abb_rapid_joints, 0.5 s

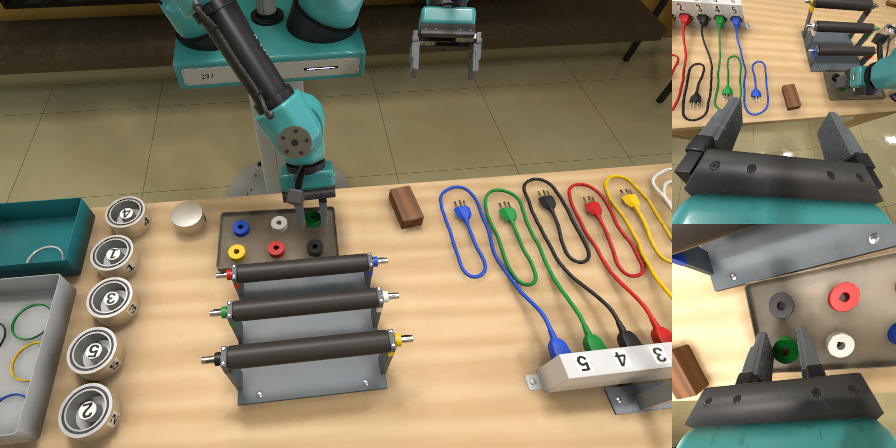R joints -21 58 94 107 -25 87, 626 51 48, 44 5 -90, -4 -100 -7, 31. L joints 30 12 141 134 35 -4, 458 314 236, 84 -18 -51, -23 -97 -5, 94. Camera 1096 18 714, -56 9 -83, 14 99 2
T_ROB_R: MoveAbsJ [-20.9,58.0,94.0,107.0,-25.0,86.7], vmax, fine, tool0;
T_ROB_R: g_MoveTo 30.8;
T_ROB_L: MoveAbsJ [30.0,11.6,141.2,134.4,35.2,-3.6], vmax, fine, tool0;
T_ROB_L: g_MoveTo 94.0;

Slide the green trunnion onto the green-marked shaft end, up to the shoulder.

T_ROB_R: MoveAbsJ [-13.2,51.2,98.8,103.9,-7.3,95.5], vmax, fine, tool0;
T_ROB_R: g_MoveTo 0.0;
T_ROB_L: MoveAbsJ [29.9,11.6,141.2,134.5,35.2,-3.7], vmax, fine, tool0;
